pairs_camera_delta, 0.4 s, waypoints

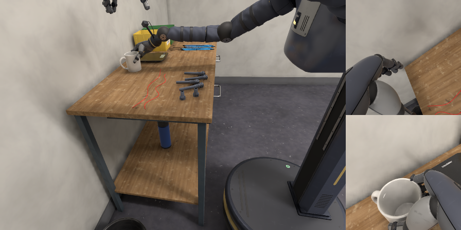R -222 -310 1033, -59 80 9, -50 -45 74, 72, tips 16 7 125, 20 95 127, 4 92 125, -12 92 122, -27 90 109. L -140 -345 595, 8 82 56, 98 5 -21, 96, tips 15 12 123, 21 -106 124, 4 -106 125, -13 -107 122, -28 -104 102. Camera 934, -8 -82 -56

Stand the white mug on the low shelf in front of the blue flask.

R: position x=+4 y=-12 z=-11 rotation rx=-0.1 ry=-0.6 rz=-0.4 grip=-10 thumb thumb_x=-2 thumb_y=+11 thumb_z=-1 index index_x=+1 index_y=+5 index_z=+0 middle middle_x=+0 middle_y=-6 middle_z=+0 ring ring_x=+0 ring_y=-1 ring_z=+0 little little_x=-1 little_y=+2 little_z=-1 | L: position x=+0 y=+0 z=+0
